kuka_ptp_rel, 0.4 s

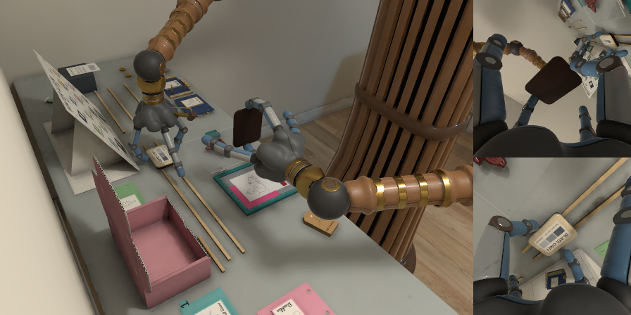R joints 46 57 -100 80 59 -76 39, 694 -249 36, 0 0 -100, 100 4 0, 81, tips 0 -51 179, 146 0 158, 0 50 179, -146 0 157. L joints 76 36 -105 93 128 -62 -97, 554 22 237, 0 -100 0, 0 0 -100, 99, tips 0 60 179, 116 0 177, 0 -60 178, -116 0 177. Torso joints 511. Base. Camera 988 649 744, -42 -66 -62, -86 52 3

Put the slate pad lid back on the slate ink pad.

R: PTP_REL {A1 -0.46, A2 -0.14, A3 -0.72, A4 -1.17, A5 0.15, A6 1.23, A7 -0.15}
R: GRIP(81.5)
L: GRIP(84.8)
